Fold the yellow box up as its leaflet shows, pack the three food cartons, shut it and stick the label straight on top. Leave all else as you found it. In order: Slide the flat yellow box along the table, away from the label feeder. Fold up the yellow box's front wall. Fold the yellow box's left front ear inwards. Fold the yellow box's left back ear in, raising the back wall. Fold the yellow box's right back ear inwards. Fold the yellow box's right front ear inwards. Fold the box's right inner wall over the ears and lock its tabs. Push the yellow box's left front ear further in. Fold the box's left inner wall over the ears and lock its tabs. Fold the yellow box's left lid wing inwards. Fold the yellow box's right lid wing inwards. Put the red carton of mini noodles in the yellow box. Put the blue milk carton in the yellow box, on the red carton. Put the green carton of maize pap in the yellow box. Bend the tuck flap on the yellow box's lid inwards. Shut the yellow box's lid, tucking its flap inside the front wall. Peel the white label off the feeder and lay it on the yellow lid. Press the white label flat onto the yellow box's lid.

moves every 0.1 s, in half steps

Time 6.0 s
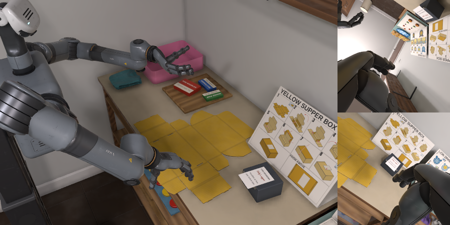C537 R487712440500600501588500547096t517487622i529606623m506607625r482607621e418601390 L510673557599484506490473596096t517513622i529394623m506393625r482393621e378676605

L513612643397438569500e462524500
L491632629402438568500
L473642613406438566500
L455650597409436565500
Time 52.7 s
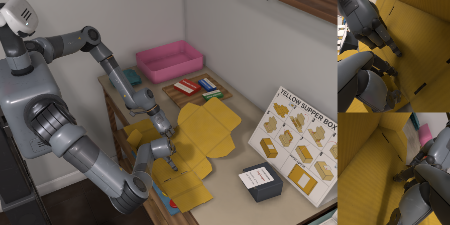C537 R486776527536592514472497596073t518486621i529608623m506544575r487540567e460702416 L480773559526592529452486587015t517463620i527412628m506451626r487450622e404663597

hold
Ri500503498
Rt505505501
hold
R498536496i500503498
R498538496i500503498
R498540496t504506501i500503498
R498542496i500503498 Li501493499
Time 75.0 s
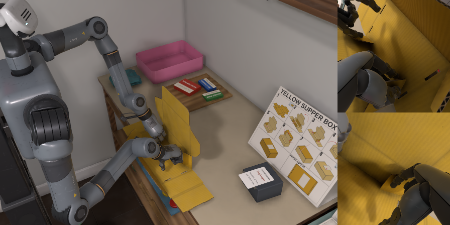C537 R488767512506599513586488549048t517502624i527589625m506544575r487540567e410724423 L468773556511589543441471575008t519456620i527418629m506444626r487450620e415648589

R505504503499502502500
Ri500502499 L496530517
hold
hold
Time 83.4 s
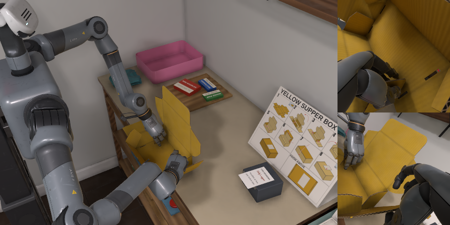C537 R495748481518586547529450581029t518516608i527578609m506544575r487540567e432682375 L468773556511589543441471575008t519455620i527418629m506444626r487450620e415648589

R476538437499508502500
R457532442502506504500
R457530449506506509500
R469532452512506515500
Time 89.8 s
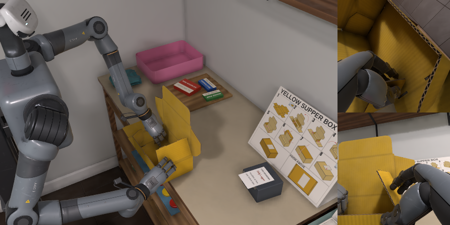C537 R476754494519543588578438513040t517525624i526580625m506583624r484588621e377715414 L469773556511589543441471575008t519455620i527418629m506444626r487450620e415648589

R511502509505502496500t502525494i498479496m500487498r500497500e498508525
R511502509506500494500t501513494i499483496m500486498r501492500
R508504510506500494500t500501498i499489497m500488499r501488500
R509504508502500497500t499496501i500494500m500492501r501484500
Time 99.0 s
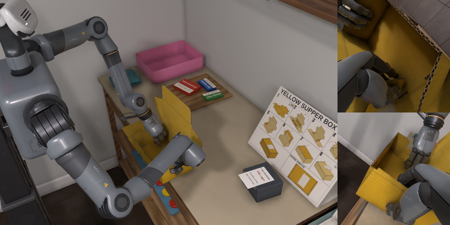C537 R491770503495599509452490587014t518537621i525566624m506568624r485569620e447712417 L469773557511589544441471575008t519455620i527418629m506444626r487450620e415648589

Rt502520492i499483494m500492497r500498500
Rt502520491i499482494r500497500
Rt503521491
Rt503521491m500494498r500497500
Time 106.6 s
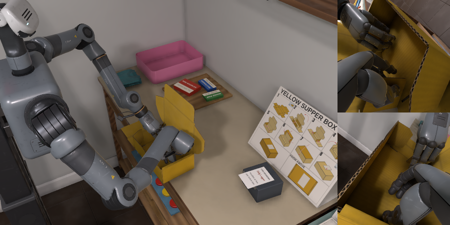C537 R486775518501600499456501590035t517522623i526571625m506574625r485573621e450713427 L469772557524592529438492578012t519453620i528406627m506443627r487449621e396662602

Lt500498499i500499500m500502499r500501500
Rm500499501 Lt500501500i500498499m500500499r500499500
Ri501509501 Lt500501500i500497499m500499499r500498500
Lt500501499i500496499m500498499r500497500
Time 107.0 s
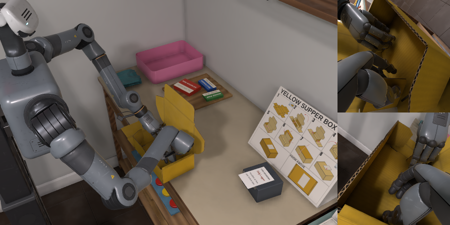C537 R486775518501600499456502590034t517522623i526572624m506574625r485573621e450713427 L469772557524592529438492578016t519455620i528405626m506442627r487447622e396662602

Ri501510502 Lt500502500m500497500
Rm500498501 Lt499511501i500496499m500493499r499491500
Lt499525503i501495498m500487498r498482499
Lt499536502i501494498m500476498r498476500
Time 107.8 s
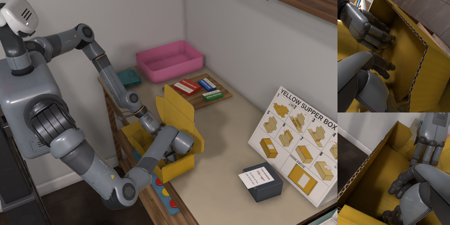C537 R486775518501600499456501590034t517522623i526571625m506573625r485573621e450713427 L469772557524592529437492578087t517504624i529397624m506405625r483406622e396662602

L482472510475494506500t500490499i499510500m500511499r501508499
L474462514470490507500t500491499i499510499m500510499r501506498
L476462515471484505500t500494499i499509499m500505500r500505499
Rm500497500 L481468514479476508500t500490500i499512500m500505500r500505500
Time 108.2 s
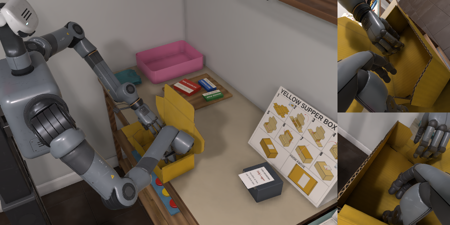C537 R486775518501600499456501590034t517522623i526571625m506573625r485573621e450713427 L464765558520597514433503574063t517493623i528409625m506417624r484415621e382661608

Ri501511501 L487476513488470511500t500495500i499513500m500505500r500505500
Ri501512501m500497500 L492478512494466510500t500496500i499511500m500504500r500505500
R502524497496500500500 L494480513494464510500t500497500i500505500
L492482516495464511500t500496500
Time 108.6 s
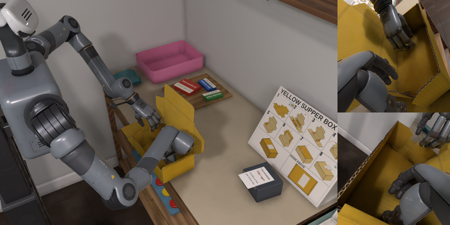C537 R486775518501600499456501590034t517522623i526572625m506573625r485573621e450713427 L460758561510599508415504553045t517485623i526423625m506424624r485423621e380654609

L492486516495464511500t501485498i499507499m500505499
Ri501512501 L492492516494464506500t500499500i500501500m500501500e493480503
L491502518493464503500m500499500e485498505
L490508520494464501500
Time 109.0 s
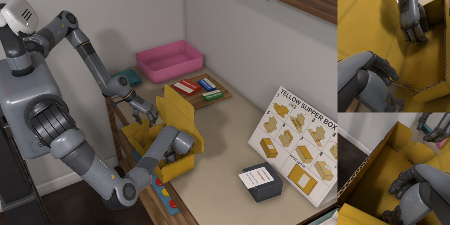C537 R486775518501600499455501589034t517522623i526572625m506572625r485573621e450714427 L457756564502600506404501527038t517480623i526426624m506425624r485424621e379650610

R500522496 L490510520494462501500
Rm500498500 L490510520494462501500
L491510518494464501500
L491508518496464500500
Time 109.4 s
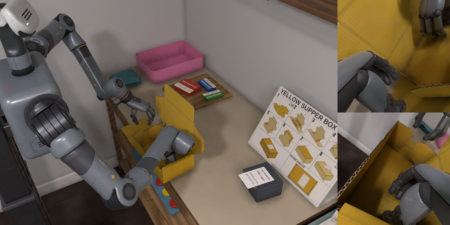C537 R486775518501600499456501590034t517522623i526573625m506571625r485573621e450713427 L454757568501600502400501499041t517482623i526425625m506424624r485424621e374653610

Rm500499500 L490508520496464502500
L493514515497466501500e500510500
Ri501510501m500501500 L497520508498468499500
L502526504500470500500
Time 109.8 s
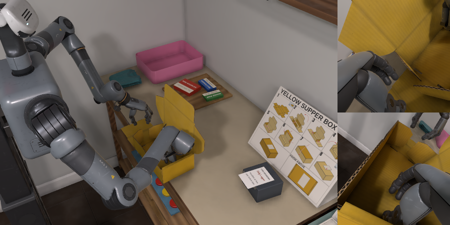C537 R486775518501600499456501590034t517522623i526573625m506570624r485573621e450714427 L452759571501600500403501475041t517482623i526425625m506424624r485424621e373656610

Ri501509501 L503526502500470500500
Rm500501500 L503524502500470500500
Rm500502500 L501524503499470502500
L502520501500478500500
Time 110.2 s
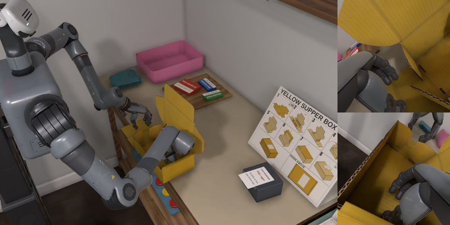C537 R486775518501600499456501590034t517522623i526574624m506571624r485573621e450713427 L452765571500600499413500451041t517482623i526425625m506424624r485424621e377663609

Ri501508501 L503510502
hold
Ri501508502m500501501
Ri501507502
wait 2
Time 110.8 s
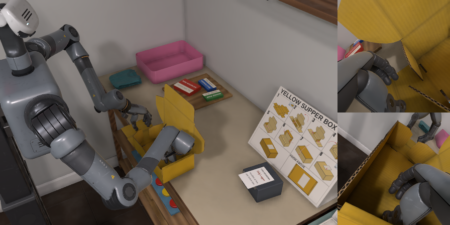C537 R486775518501600499456501590034t517522623i526573625m506572625r485573621e450713427 L452766571501600500415501447041t517482623i526425625m506424624r485424621e377664609

Rm500502500 L500500500
hold
Ri501507501
hold
hold
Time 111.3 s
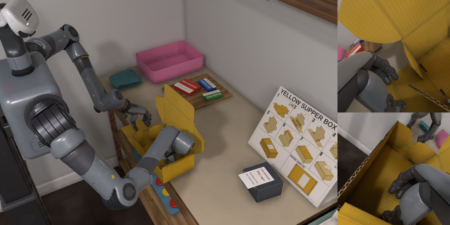C537 R486775518501600499456501590035t517522623i526573625m506573624r485573621e450714427 L451766571501600500415501447041t517482623i526425625m506424624r485424621e377664609

L518504483501498503500t500506500i501494500m500494500r499494500e526504493
Rm500500501 L531506463t500512500i501488500m500489500r499489500e547510485
Ri501507502 L535504456501500503500t500516500i501484500m500484500r499484500e547516482
L532502457t500518500i502483500m500483500r499484500e540518483
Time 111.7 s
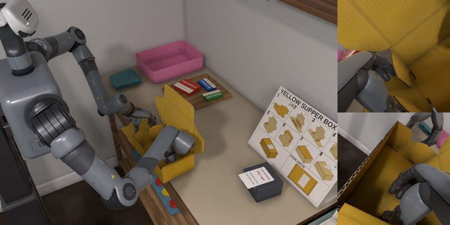C537 R486775518501600499456501590034t517522623i526572625m506573625r485573621e450713427 L457766563499600500415499447068t517495624i527410625m506411624r484410621e385666606

L531502458t500516500i501485500m500485500r499487500e538518481
L530502457t500512499r499491500e536518480
L529502459t501508498i501494499e535516479
R500524496 L529500459e532514480
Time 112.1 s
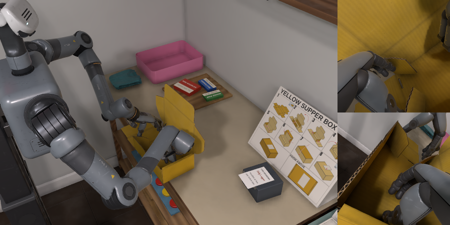C537 R486775518501600499456501590034t517522623i526572625m506572625r485573621e450713427 L462766554499600500415500447094t515509623i529399625m506399624r483399621e392670602

Ri501508501 L527500465t503503499r500499500e525512483
L520502472e521510485
L515502481
Ri501508500 L514502485t502501500
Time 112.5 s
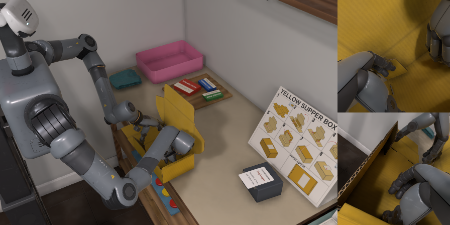C537 R486775518501600499456501590034t517522623i526572625m506572625r485573621e450713427 L466766548499600500415499447096t517511622i529398624m506399624r483398621e397672599

L512502489t502500500
Rm500500499 L511502490t501499500m500499500
L509502494t501498500i500501500
Rm500500501 L508502495t501496500
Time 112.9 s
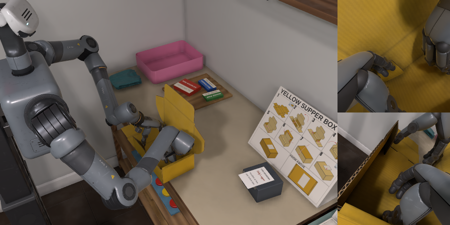C537 R486775518501600499456501590035t517522623i526573624m506573624r485573621e450713427 L467766546499600500415500447094t518508623i529398624m506399625r483398621e399673597

Rm500500501 L507502497t501495501
Ri501507502 L505502496t500496501
Lm500498500
Ri501507502m500500501 L506504499
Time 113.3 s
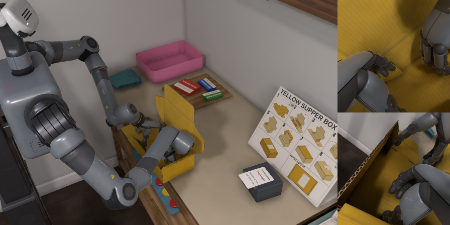C537 R486775518501600499456501590034t517522623i526572624m506572624r485573621e450713427 L467766545499600500415500447089t518503624i529398624m506398625r483398621e400674597

Lt499500500
hold
hold
L501474503
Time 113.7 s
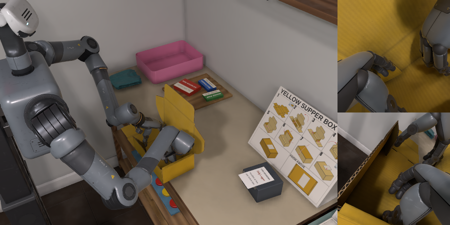C537 R486775518501600499456501590034t517522623i526572625m506572625r485573621e450713427 L467766545499600500415499447088t518503624i529398624m506398625r483398621e400674597

L498448506498502499500e491464518
L497450508499508497500
Ri501507501 L495468508500516496500
L492484512500524493500t500501500m500501500
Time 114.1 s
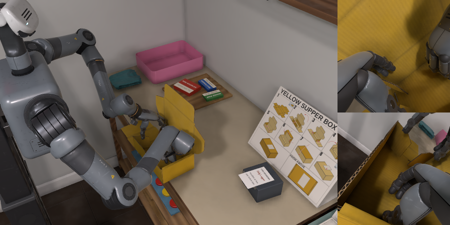C537 R486775518501600499456501590034t517522623i526572625m506572625r485573621e450713427 L466756547503600500411503454089t517503624i529398624m506397625r483398621e397667601

L490494512499532490500t500504500m500501500
L488498511500534488500t500505500
Ri501506502 L488498511500534488500e461482520
L490498512499534490500
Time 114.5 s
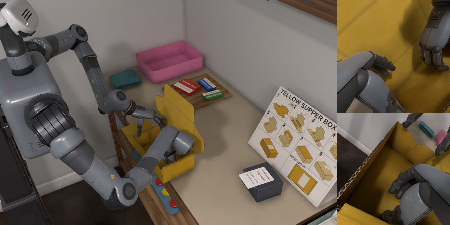C537 R486775518501600499456501590034t517522623i526572625m506572625r485573621e450713427 L463754549512599499403511479094t517508623i529398624m506398625r483398621e388663606

L490498512499534490500
L489500514498534489500
L489498514499534487500
L490498512500534488500
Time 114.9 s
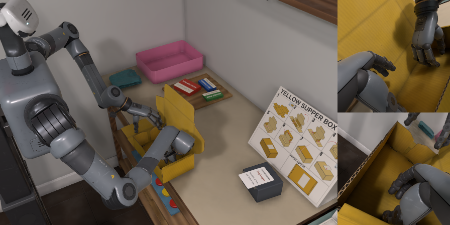C537 R486775518500600499456501590034t517522623i526572625m506572625r485573621e450713427 L461753551520598494402520505094t517508623i529398624m506398625r483398621e377662609

Ri501507501 L490498512499534490500
L490498512498534489500e451506507
L491498511498532489500e447522502
L493498507498528492500e446530499
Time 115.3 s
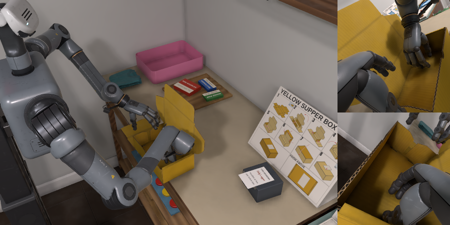C537 R486775518500600499456501590034t517522623i526572625m506572625r485573621e450713427 L458752552526596489408528527094t517508623i529398624m506398625r483398621e367663610

Ri501507500 L496502507499522494500
L498502503499520494500
L491504511499516494500
L476508523500510493500
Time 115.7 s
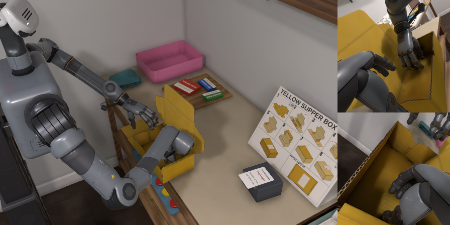C537 R486775518501600499456501590034t517522623i526572624m506572624r485573621e450713427 L456752553528595485415532541094t517508623i529398624m506398625r483398621e351677606

L467510526498506489500
L449518532494498487500
L432526540492488486500e379552418
Ri501507502 L420532544494482484500e377544398
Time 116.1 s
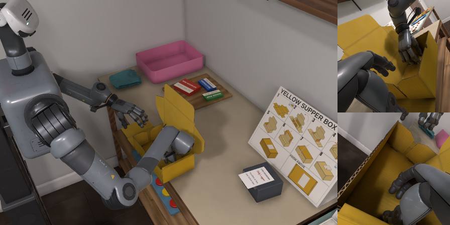C537 R486775518501600499456501590034t517522623i526572624m506572624r485573621e450713427 L442756562539590482418543537094t517508623i529398624m506398625r483398621e328691592

L416534546492478483500
Rm500501501 L437526536494482487500
L475514517
hold
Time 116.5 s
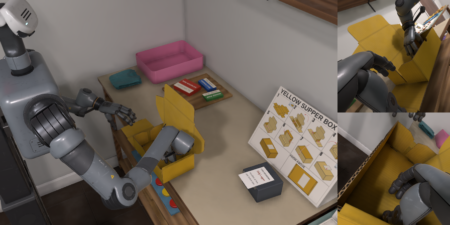C537 R486775518501600499456501590034t517522623i526572625m506572625r485573621e450713427 L431760568547587484418550528094t517508623i529398624m506398625r483398621e311697573

R501524498
hold
hold
hold
hold
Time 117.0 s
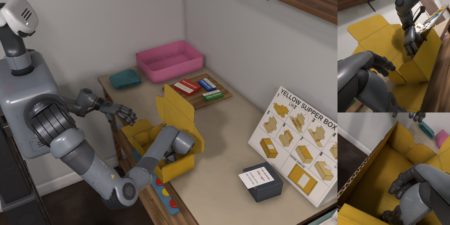C537 R486775518501600499456501590034t517522623i526572625m506572625r485573621e450713427 L431760568547587484418550528094t517508623i529398624m506398625r483398621e311697573

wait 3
Lm500508500r500502500
Lt500502499i500498500m500533492r502523499
Lt499504499i500497500m500552470r504551481
Lt500504499m500546455r504556456
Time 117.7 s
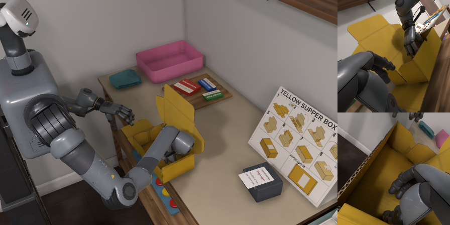C537 R486775518501600499456501590034t517522623i526572625m506572625r485573621e450713427 L431760568547587484418550528079t517510623i529396624m506433615r485425618e311697573

Ri501508501 Lt500503499i500499500m500524461r502535452
L504502500
Lm500501493r500502488
Lr500500494
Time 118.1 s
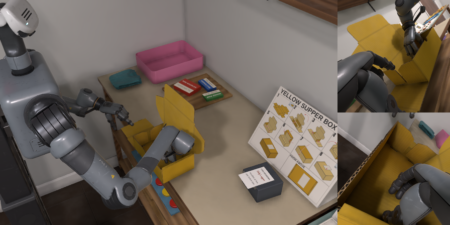C537 R486775518501600499456501590034t517522623i526572625m506572624r485573621e450713427 L431760567547587484418550528071t517513622i529395624m506456576r487460571e311697573

Lm500500499
hold
hold
L498508503499492497500t500490502i499507501
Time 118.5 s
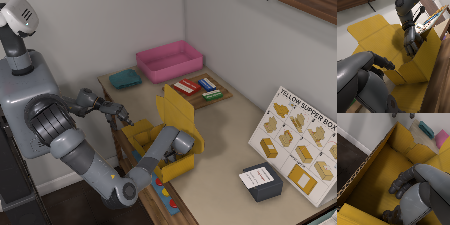C537 R486775518501600499456501590034t517522623i526572624m506572624r485573621e450713427 L431760568548586484418550528070t517512622i529395624m506456575r487460567e311697573

L492514505499484494500t500485501i499513501
Rm500502501 L490516505499480494500t500483497i499515499
L490514505500480493500t500487492i499512494
Ri501508502 L490516505500482493500t500487486i499512487
